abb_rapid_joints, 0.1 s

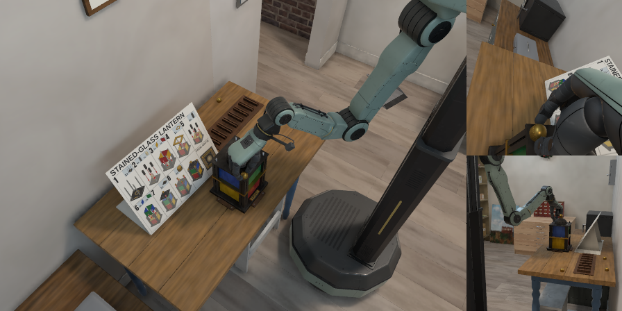R joints -55 14 112 2 -90 -3, 375 473 221, 0 0 -100, 52 86 0, 7, tips 12 37 148, 27 73 151, 8 54 84, -13 50 75. Torso joints 748. Base. Camera -16 1113 1285, 34 -51 -79, -82 -57 1
MoveAbsJ [-55.3,14.5,112.2,2.2,-89.6,-2.9], vmax, fine, tool0;
g_MoveTo 6.8;
Set_thumb [12.5,37.5,148.5];
Set_index [27.3,73.2,150.6];
Set_middle [8.2,53.5,84.4];
Set_ring [-13.4,50.0,74.8];
Set_torso [747.5];
Set_base [0.0,0.0,0.0];

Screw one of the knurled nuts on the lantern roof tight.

MoveAbsJ [-55.3,14.4,112.3,2.2,-89.7,-2.9], vmax, fine, tool0;
g_MoveTo 0.0;
Set_thumb [22.5,45.0,146.5];
Set_index [23.3,65.0,148.1];
Set_middle [8.2,53.5,83.5];
Set_ring [-13.4,50.0,74.6];
